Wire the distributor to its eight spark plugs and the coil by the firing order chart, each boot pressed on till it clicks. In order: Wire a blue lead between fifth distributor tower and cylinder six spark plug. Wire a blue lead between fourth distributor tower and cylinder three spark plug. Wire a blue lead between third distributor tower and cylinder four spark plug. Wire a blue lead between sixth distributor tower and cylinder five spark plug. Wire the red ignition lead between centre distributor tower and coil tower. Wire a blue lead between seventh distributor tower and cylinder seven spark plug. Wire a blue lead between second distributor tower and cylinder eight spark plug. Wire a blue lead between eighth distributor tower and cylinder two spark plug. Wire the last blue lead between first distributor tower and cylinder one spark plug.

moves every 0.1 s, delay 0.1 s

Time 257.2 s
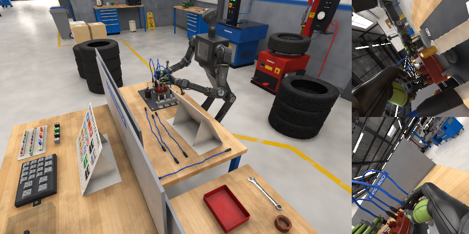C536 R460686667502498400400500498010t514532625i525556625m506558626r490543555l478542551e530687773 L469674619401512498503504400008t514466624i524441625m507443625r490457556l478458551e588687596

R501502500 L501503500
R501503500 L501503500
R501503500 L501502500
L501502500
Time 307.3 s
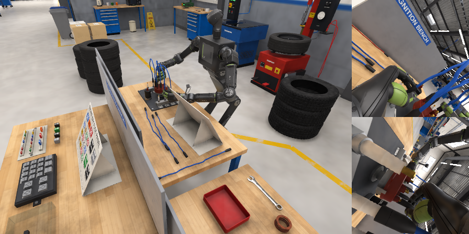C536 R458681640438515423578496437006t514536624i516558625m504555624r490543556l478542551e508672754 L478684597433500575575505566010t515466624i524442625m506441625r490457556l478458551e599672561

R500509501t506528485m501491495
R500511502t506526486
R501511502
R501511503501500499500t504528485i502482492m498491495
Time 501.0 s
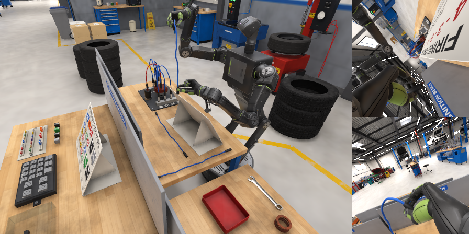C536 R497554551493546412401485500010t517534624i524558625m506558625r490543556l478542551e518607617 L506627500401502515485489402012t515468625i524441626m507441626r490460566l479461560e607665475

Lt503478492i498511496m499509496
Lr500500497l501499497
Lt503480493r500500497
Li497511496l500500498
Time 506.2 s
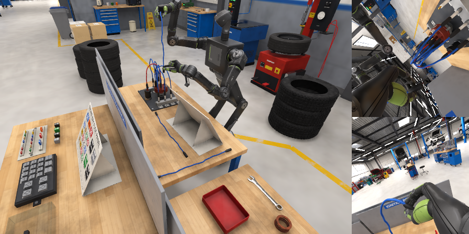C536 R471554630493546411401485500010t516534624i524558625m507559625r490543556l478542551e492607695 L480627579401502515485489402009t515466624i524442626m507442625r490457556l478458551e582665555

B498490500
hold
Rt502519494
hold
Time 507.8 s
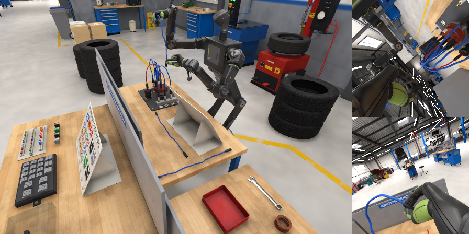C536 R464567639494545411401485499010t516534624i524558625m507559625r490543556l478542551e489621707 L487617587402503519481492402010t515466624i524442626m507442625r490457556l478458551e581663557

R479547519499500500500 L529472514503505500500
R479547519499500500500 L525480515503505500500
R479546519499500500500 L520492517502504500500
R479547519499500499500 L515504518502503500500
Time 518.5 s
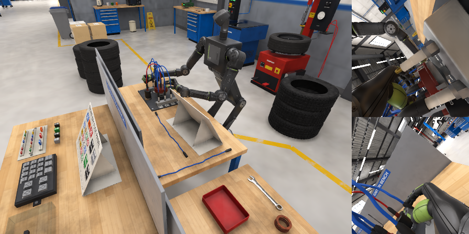C536 R436688654520493402402490481009t518535624i523559626m511559625r490543556l478542551e523685709 L478680622404501527473505404028t512473624i524430625m506429625r490458560l478460555e590690587

R505516498t502535482i497479491m494481490 Lm500501500
R506515498 Lt501500500
L501499499r500500501
hold
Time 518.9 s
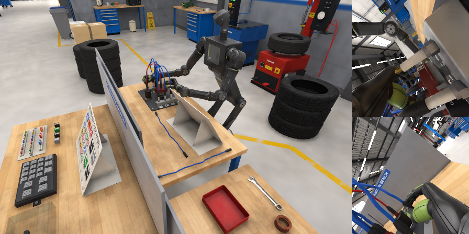C536 R436690654520492402402490481008t520537623i526560626m511561626r490543556l478542551e523685709 L478680622404501527473505404026t514474624i524433625m506432626r490460565l479461559e590690588

hold
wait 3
L500500500
hold
hold
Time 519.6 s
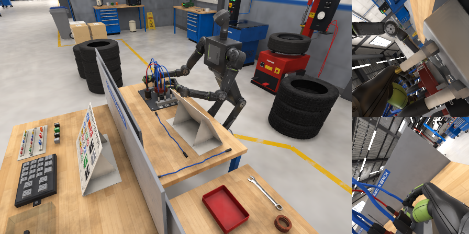C536 R436690654520492402402490481008t521538623i527561626m511561626r490543556l478542551e523685709 L478680622404501527473505404027t514474624i524433625m506432626r490460566l479461559e590690588

hold
R504510497t499518493i496488496m496489495 L508498497501501501500
R503508497t500499500i500499500m500499500 L516495494502501502500
R503505497t499498500i500502500m501502500 L524492492502500501500
R501501498t498496500i500503500m501504500 L529489490502500499500
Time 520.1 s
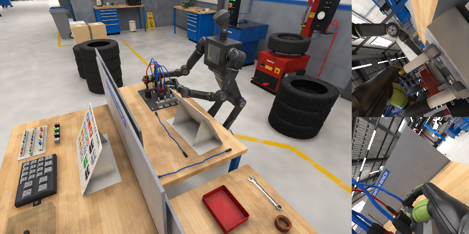C536 R436691654520492402402490481010t523537623i527562627m511562627r490543556l478542551e523685709 L481680621404499528472506404027t514474624i524433625m506432626r490460566l479461559e593691587

R500495498t497491500i499507499m500508499r500499502l500499501 L532487487503499496500e529501484
R499492501t495490501i498506499m497506499r500500504l500498504 L532484486505497493500e529499481
R499493507t494493501i497502499m496502499r500499504l500499503 L527483487507495489500
R498494516t496498500l501499505 L522483487508495486500
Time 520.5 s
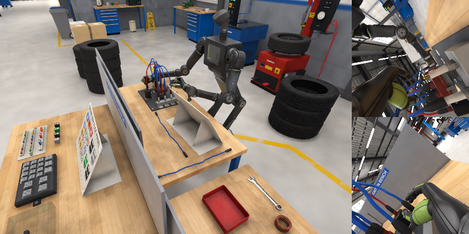C536 R436691654521494402402491480026t520528624i526569626m511569626r490543558l478540553e523685709 L493675616403504526475513404027t514474624i524433625m506432626r490460566l479461559e605691581

R499492525500500501500m498499500r500497504l501499504 L519482487509495485500
R501489531501500503500t499501500i500499500r500498504l501499504 L518482487510494485500
R510483533503499505500i500499500m499499500l500500502 L517482487510494485500
R520478533506498508500r500500502l500500501 L518483487510494485500
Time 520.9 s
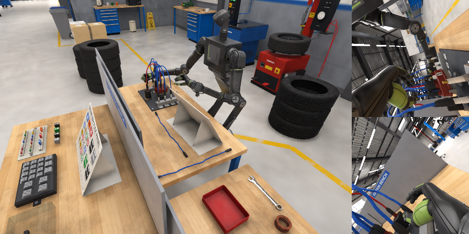C536 R435688663521495402403490480027t516526624i524568626m507568625r490540563l479539558e523685714 L502668610404522519487529405027t514474624i524433625m506432626r490460566l479461559e613688573

R531475529508497511500r500500502 L518482487509494484500
R539472525509496514500 L518482487509494484500
R543471523509495515500 L517482486510494485500
R544471522510495515500 L517483486510494485500
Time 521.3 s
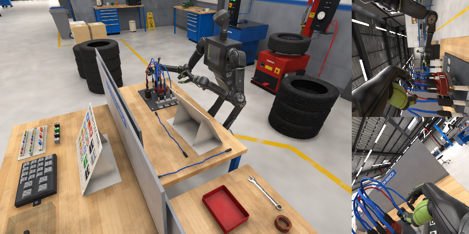C536 R447678676524509403406478474026t515526624i524567626m507567625r490540566l479539559e532689726 L509662605410541515505542410027t514474624i524433625m506432626r490460566l479461559e618682563

R545471521510496516500 L517483486510494484500
R545471521510496516500 L516482486510495484500
R545471521510495515500 L516480482509495484500
R546471521510495515500 L515476478509494484500
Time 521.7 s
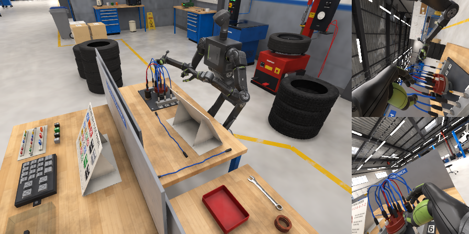C536 R465667685526529408415462464026t515526624i524567626m507567625r490540566l479539559e542690737 L516656599421559515523552418027t514474624i524433625m506432626r490460566l479461559e622675555

R546471521509495515500 L515473473509494484500
R546471521509495516500 L514469468509494484500
R546471521510495516500 L513467464509494484500
R545472521510496515500 L513466462509494484500
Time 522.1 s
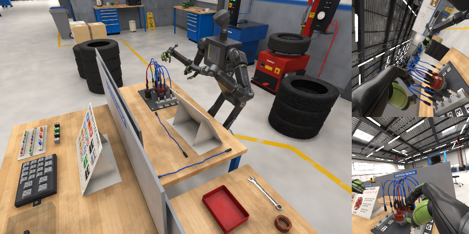C536 R484656695523548415428450452026t515526624i524567626m507567625r490540566l479539559e551688748 L523645588435574517543554428027t515474624i524433625m506432626r490460566l479461559e624663546

R544472520510495515500 L513465461509494484500
R540472517510495515500 L512467463508495484500
R529474508509494514500 L511470466507495486500
R514476498509492514500 L509475471506496488500
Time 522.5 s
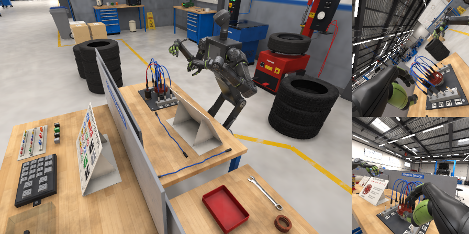C536 R502645703515565425443444440026t515526624i524567626m507567625r490540566l479539559e556685756 L529631572453585523562550439027t515474624i524433625m506432626r490460566l479461559e623649539

R495477485509490513500 L506482480504497491500
R480479474509489512500 L503489488503498494500
R470480466508489512500 L501495494
R465481462508489512500 L501498498
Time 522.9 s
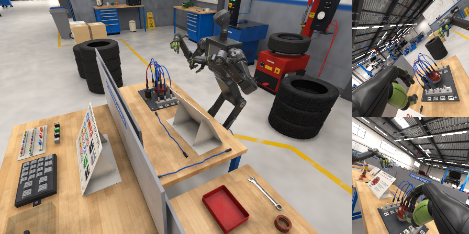C536 R503637700511576435461443427026t515526624i524567626m507567625r490540566l479539559e542675762 L533623563463589527571546446027t515474624i524433625m506432626r490460566l479461559e620642537

R467482463508490511500
R470484466507491510500
R472485469506492510500e461461491 L501499500500500500500
R474486471505493509500e462472479
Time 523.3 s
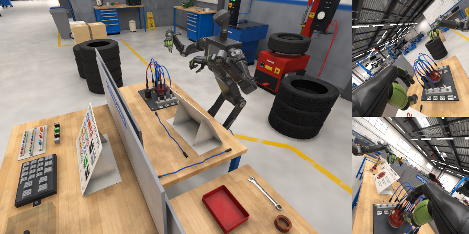C536 R488630683508586449485450414026t515526624i524567626m507567625r490540566l479539559e522654766 L533623562464589527572545447027t515474624i524433625m506432626r490460566l479461559e620642537

R478488475504494508500
R484491482503496506500
R491494489502497504500 L502499501
hold
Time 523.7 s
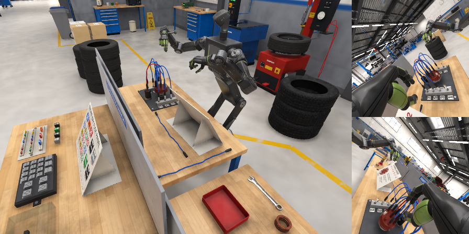C536 R478626673503590456499456410026t515526624i524567626m507567625r490540566l479539559e508645757 L533623561464589527572545447027t515474624i524433625m506432626r490460566l479461559e620642537

R500498499
hold
hold
hold
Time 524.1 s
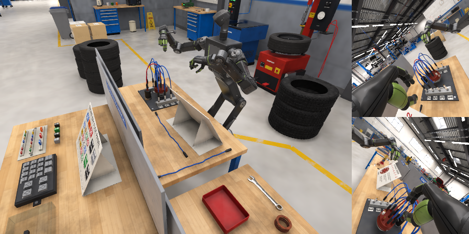C536 R477625672502590457501457410026t515526624i524567626m507567625r490540566l479539559e507645754 L533623562464589527572545447027t515474624i524433625m506432626r490460566l479461559e620642537

hold
hold
R501499501 L501498502
hold
L501499501
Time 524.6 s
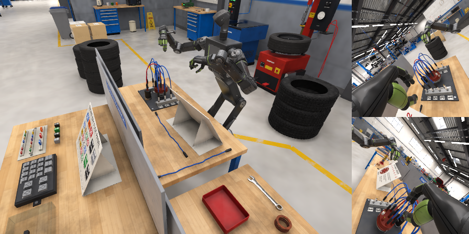C536 R477625672502590457501457410026t515526624i524567626m507567625r490540566l479539559e507645754 L533623562464589527572545447027t515474624i524433625m506432626r490460566l479461559e620642537

R501500501
hold
hold
B500504500
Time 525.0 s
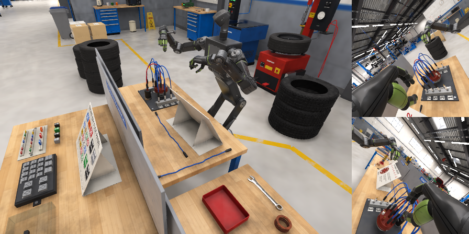C536 R477625672502590457501456410026t515526624i524567626m507567625r490540566l479539559e507645755 L533623562464589527572545447027t515474624i524433625m506432626r490460566l479461559e620642537

B501511499
B502520498
B502528497
B502536496
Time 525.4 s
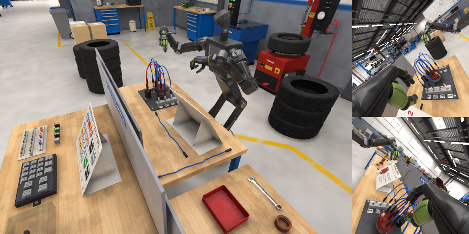C536 R478626668502590456500456410026t515526624i524567626m507567625r490540566l479539559e508645751 L534622558464589527571545446027t515474624i524433625m506432626r490460566l479461559e621642533

B503543495
B504549494
B505554494
R501499500 B505558494
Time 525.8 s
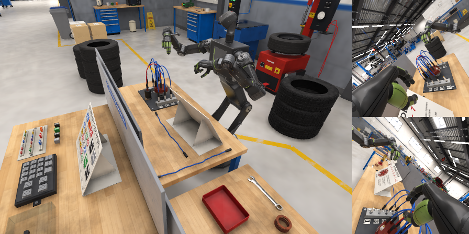C536 R486625651501590456499456410026t515526624i524567626m507567625r490540566l479539559e516645735 L540623540465589528571545445027t515474624i524433625m506432626r490460566l479461559e626642516

B505561494
B505563493
B505564493
B505564493
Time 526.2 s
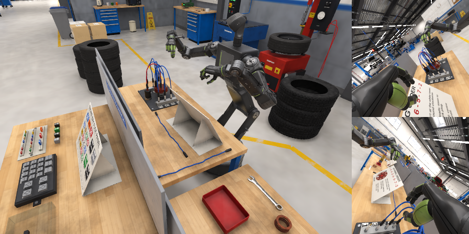C536 R494625632500590456497456410026t515526624i524567626m507567625r490540566l479539559e528645713 L547623520465589528570545444027t515474624i524433625m506432626r490460566l479461559e633642492

B505562493
B505558494
B504554494
B503549495
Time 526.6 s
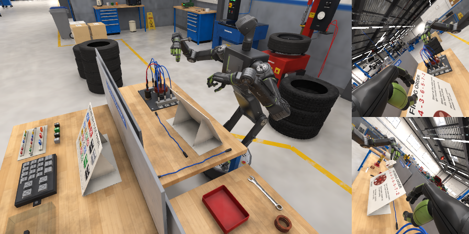C536 R505625606499590457495457410026t515526624i524567626m507567625r490540566l479539559e539645690 L555623493466589529568545443027t515474624i524433625m506432626r490460566l479461559e639642466

B503543495
B503537496
B503529497
B502521498
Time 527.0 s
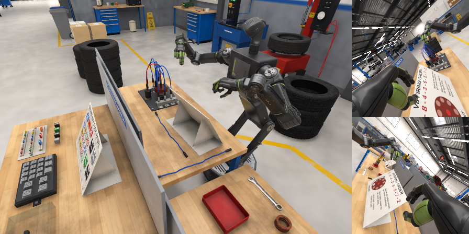C536 R511625591498590457494457410026t515526624i524567626m507567625r490540566l479539559e546645673 L559623477466589530567545442027t515474624i524433625m506432626r490460566l479461559e644642448

B501512499
hold
hold
hold
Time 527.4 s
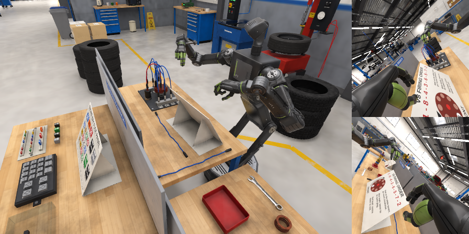C536 R512625587499590457494457410026t515526624i524567626m507567625r490540566l479539559e549645668 L560623473466589530567545442027t515474624i524433625m506432626r490460566l479461559e645642442

hold
hold
hold
hold
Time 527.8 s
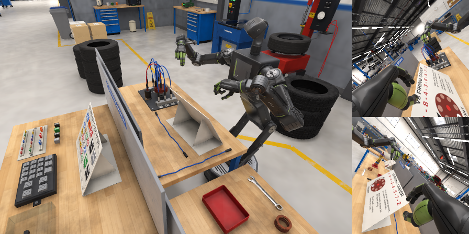C536 R512625588498590457494457410026t515526624i524567626m507567625r490540566l479539559e548645668 L560623474466589530567545441027t515474624i524433625m506432626r490460566l479461559e645642442

hold
hold
R493506496501504499500t500492500i500508500m500508500
R484513490503509498500t500480500i500520500m500520500
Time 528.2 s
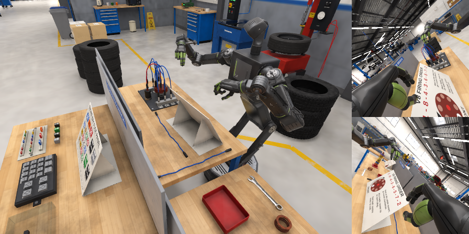C536 R512626588498590457493457410027t515526624i524568626m507568625r490540566l479539559e548645668 L560623474466589530567545441027t515474624i524433625m506432626r490460566l479461559e645642442

R476518484504512497500t500480500i500520500m500520500
R472521482505515496500t500486500
R469524480505516496500
R468526480506517496500
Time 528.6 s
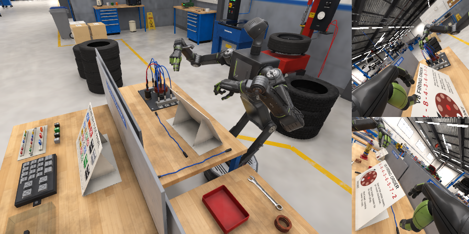C536 R502633582496593463477463410067t515506625i524588626m507588625r490540566l479539559e546646664 L560623474466589530567545441027t515474624i524433625m506432626r490460566l479461559e645642442

R467526480506518496500
R467525479506518496500
R466526478506518496500
R466526479506518496500
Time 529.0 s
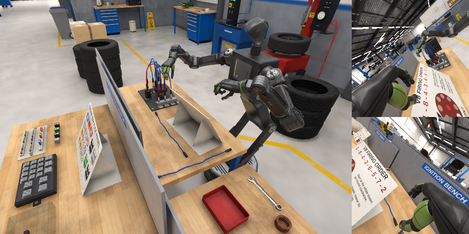C536 R486647572494596474450475417070t515504625i524589626m507589625r490540566l479539559e541647655 L560623474466589530567545441027t515474624i524433625m506432626r490460566l479461559e645642442

R466526479506517496500
R466526479506517496500
R467527479506518496500
R467527479506518497500
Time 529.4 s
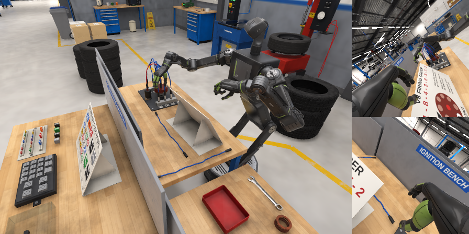C536 R472659564495599485429486431070t515504625i524589626m507589625r490540566l479539559e535647641 L560623474466589530567545441027t515474624i524433625m506432626r490460566l479461559e645642442

R466527479506518497500
R466527479506517496500
R470528481505516496500
R475528485504514497500
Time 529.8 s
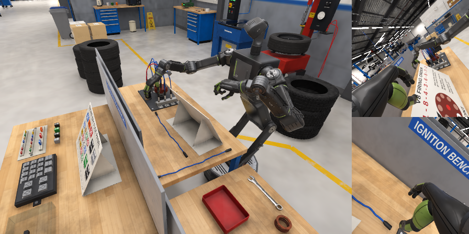C536 R457671555499600495413497450070t515504625i524589626m507589625r490540566l479539559e531645623 L560623473466589530567545441027t515474624i524433625m506432626r490460566l479461559e645642442

R483530490503510499500
R490530495502507500500
R497533499501504500500
R502532502
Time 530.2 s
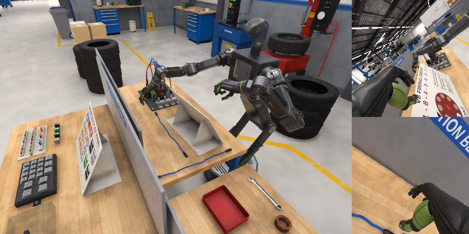C536 R451684551501600500407501462070t515504625i524589626m507589625r490540566l479539559e531643609 L560623473466589530567545442027t515474624i524433625m506432626r490460566l479461559e645642442

R504529502500500500500
R503523502
R503516502
R502510502
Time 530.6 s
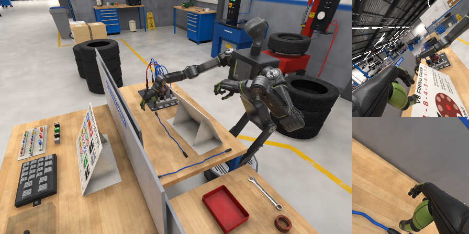C536 R452696551501600500407501463070t515504625i524589626m507589625r490540566l479539559e533648608 L560623473466589530567545441027t515474624i524433625m506432626r490460566l479461559e645642442

R501504502
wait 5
R501499502
hold
hold
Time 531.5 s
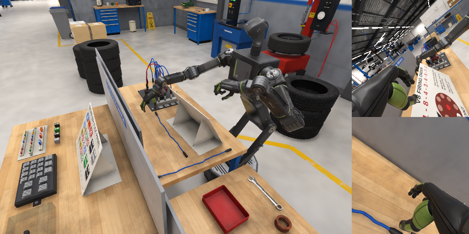C536 R452698551501600500407501463070t515504625i524589626m507589625r490540566l479539559e534650608 L560623473466589530567545442027t515474624i524433625m506432626r490460566l479461559e645642442

R501498502
hold
R502500503
R506505507500501500500
R510512512
R513517513500501500500
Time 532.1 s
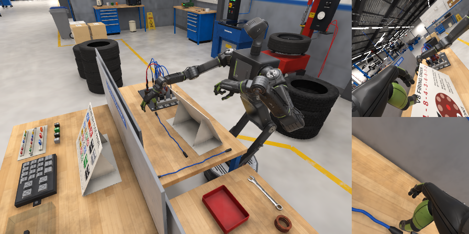C536 R453699553501600500407501463070t515504625i524589626m507589625r490540566l479539559e534651610 L560623473466589530567545442027t515474624i524433625m506432626r490460566l479461559e645642442

R513519512
R512519508
R509517505e504508507
R506515503e502505503
